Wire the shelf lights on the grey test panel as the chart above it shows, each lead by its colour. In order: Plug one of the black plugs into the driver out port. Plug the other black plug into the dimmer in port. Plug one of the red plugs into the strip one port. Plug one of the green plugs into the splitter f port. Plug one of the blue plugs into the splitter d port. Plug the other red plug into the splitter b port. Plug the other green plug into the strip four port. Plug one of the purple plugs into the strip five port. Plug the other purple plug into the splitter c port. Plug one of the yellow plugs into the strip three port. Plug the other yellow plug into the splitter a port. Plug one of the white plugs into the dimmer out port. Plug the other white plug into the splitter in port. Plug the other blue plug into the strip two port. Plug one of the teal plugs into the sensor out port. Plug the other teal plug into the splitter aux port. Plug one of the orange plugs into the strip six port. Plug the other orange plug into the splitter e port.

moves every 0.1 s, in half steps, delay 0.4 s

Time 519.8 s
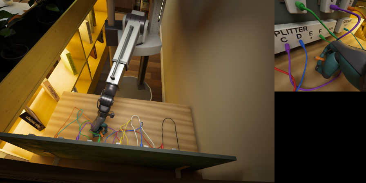C554 R465717318531586459415505448000t517536605i519558604m507532573r492528567l483530558e477668379

R493490483503536491500t502511493i501489493r500501498l501500500
R494492481503536491500t502513492i502487491
R493492477503534492500t502514491i501486490
R493494472501530492500t503516490i500485490
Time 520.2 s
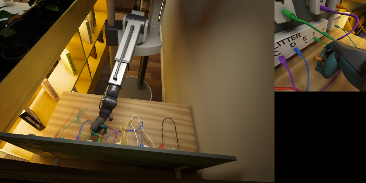C554 R464715317525586455406511468000t517536605i520558604m507532571r492528565l483531557e481664375

R495496471500522494500t503515490i501486490
R496498473501514498500t503516490i502485490
R498500480501508498500t503512492i502489493
R498500487501504498500t502508495i500492496m500500499r500500498
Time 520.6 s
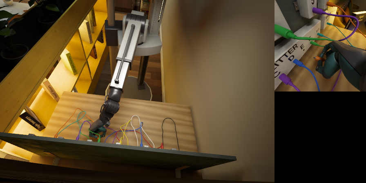C554 R462712312518585450402519497000t516536605i520557603m507533570r492529564l483531556e484661366

hold
Rt502508495
R501500498
hold
